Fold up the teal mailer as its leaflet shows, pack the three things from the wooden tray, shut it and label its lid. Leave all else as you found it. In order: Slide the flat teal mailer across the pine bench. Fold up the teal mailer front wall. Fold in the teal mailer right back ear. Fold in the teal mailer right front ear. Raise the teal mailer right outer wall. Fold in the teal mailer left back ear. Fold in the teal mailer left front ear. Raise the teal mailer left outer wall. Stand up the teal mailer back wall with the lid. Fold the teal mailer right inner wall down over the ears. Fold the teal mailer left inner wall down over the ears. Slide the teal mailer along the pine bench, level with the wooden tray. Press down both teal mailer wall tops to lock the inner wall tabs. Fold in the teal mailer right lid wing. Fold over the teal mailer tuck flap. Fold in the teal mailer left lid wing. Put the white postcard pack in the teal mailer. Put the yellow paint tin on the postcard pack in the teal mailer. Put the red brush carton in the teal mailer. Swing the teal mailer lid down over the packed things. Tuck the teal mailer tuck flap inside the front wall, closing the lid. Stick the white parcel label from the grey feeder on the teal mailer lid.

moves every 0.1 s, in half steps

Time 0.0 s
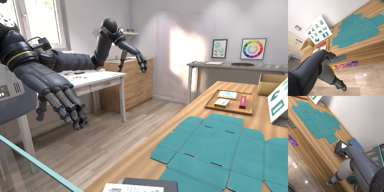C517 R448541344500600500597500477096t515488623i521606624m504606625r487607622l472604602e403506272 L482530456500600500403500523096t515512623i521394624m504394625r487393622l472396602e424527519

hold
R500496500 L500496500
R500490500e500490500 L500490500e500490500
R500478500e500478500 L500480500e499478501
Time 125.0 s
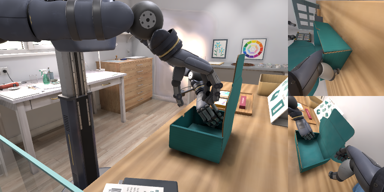C517 R529533355509599504599490512052t515513624i521580626m504580625r488581621l472583610e423487340 L568579412557577470553494584003t514461622i522443623m503443623r488444620l473442609e531516517

R533472465511536506500 L503530500503502508500
R534472463510536507500 L503528500503502508500
R534474463508536506500 L503528500503502508500
R533472465510536504500 L503528500501502507500
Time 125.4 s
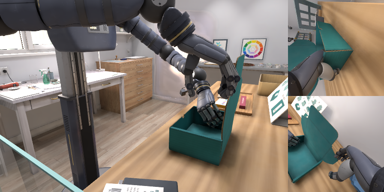C517 R535526348508599509599494484052t515513624i521580626m504580625r488581621l472583610e428483341 L568579412554579470554495584003t514461622i522442624m503442624r488443620l473442609e532516516

R530474468510534504500 L503526500501502507500
R523486477506520503500
R513500490501506501500
hold
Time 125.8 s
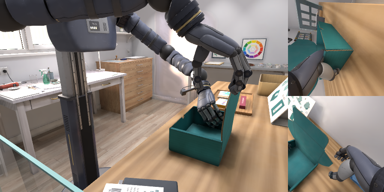C517 R538522345508599512596496471052t515513624i521580626m504580625r488581621l472583610e431481341 L568579412552580470554496584003t514461622i522442624m503442624r488442620l473442609e532516516

hold
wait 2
R508508497
R508510497
hold
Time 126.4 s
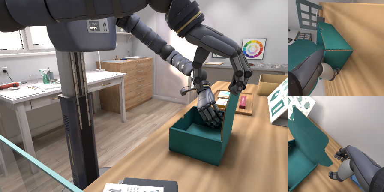C517 R538523345508599512596496472052t515513624i521580626m504580625r488581621l472583610e432481341 L568579412552580470554496584003t514461622i522442624m503442624r488442620l473442609e532516516

hold
hold
R514534492503508500500
R518562487507514499500
R513582493506510500500
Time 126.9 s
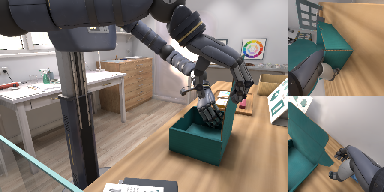C517 R540529344509599514594496467052t515513624i521580626m504580625r488581621l472583610e433484342 L568579412552580470554496584003t514461622i522442624m503442624r488442620l473442609e532516516

R503584497503504500500e496528507
R493580504
R483570508499502496500
R467554524494502489500
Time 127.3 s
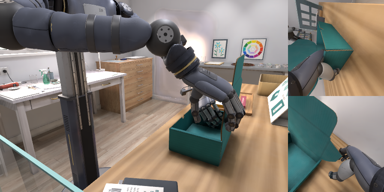C517 R537545345511598514593495465052t515513624i521580626m504580625r488581621l472583610e430491344 L568579412552580470554497584003t514461622i522442624m503442624r488442620l473442609e532516516

R456538535493504482500
R458526545492504475500
R469524551490504470500
R486520551489506469500
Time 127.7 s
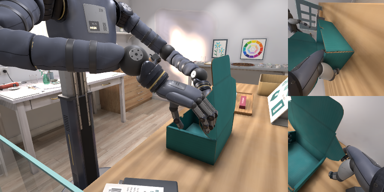C517 R529550354529595506589475463053t515513624i520582626m504581625r488581621l472583610e415500344 L568579412552579469554496584003t513461622i522443624m503442624r488441621l473441610e532516516

R500516551490506467500
R513512547489504466500i501498500
R521512541487504467500 L500526500
R530510535482504473500
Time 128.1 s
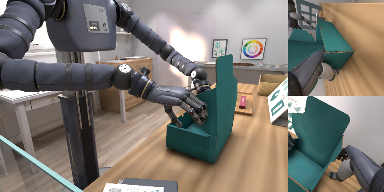C517 R530552364552586496579451462052t515513624i520580625m504581625r488581621l472583610e408516354 L568579412552579469554497584003t513461622i522443624m503442624r488441621l473441610e532516516

R534510528476504479500e511558554
R537508523472502483500e520546548
R534506520472502489500i502500500e520538545
R504502518480502494500e496524527
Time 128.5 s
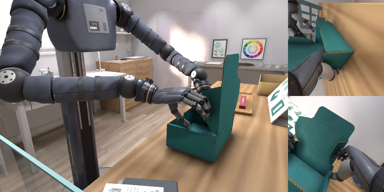C517 R536552369562575479570434472052t515513624i520579625m504581625r488581621l472583610e411526364 L568579412552579469554497584003t513461622i522443624m503442624r488442620l473442609e532516516

R469500517
R452500514i501502500
R453498513
R475500508
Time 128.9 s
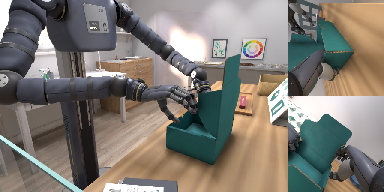C517 R526551373563574476569433474052t515513624i522580625m504581625r488581621l472583610e403527365 L568579412552579469554497584003t513461622i522443624m503442624r488441621l473441610e532516516

Ri500501500
Ri499500500m500500501
R506504494
hold
